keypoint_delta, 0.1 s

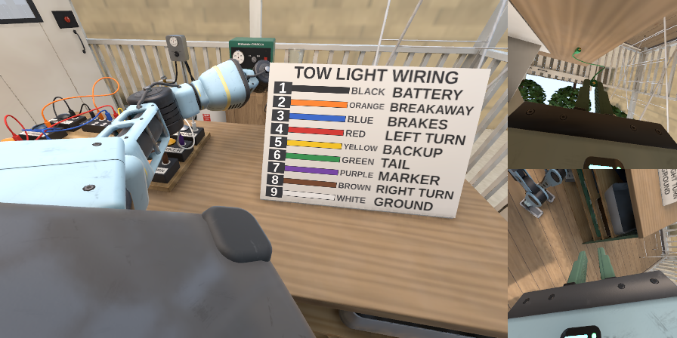R 403 236 -270, -17 81 56, 23 -52 82, 21. L 207 257 632, 89 45 2, -2 0 100, 11. Base. Head 63 39. Camera 1218, 0 63 78, 100 0 0

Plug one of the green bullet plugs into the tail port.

R500500500 L480493502500500487500500509 B500500500 E499500
